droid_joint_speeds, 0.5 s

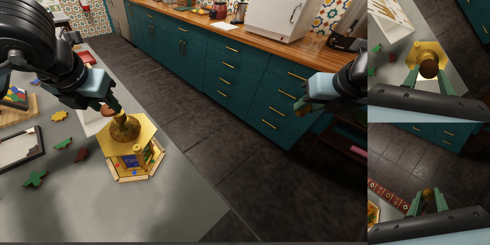R joints 145 67 -111 125 -100 79 68, 480 -327 284, 46 -7 -88, -17 -99 -1, 29. L joints 122 50 -80 124 -95 91 66, 465 195 298, 38 -6 -92, -13 -99 1, 45. Torso joints 443. Base. Head 0 47. Camera 172 0 555, 68 0 -73, 0 -100 0

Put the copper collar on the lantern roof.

[0.00, 0.00, 0.00, 0.00, 0.00, 0.00, 0.00, 1.00, -0.08, -0.05, -0.04, -0.13, -0.08, -0.06, -0.08, 0.68, 0.000, 0.000, 0.000, 0.000, 0.00, 0.00]
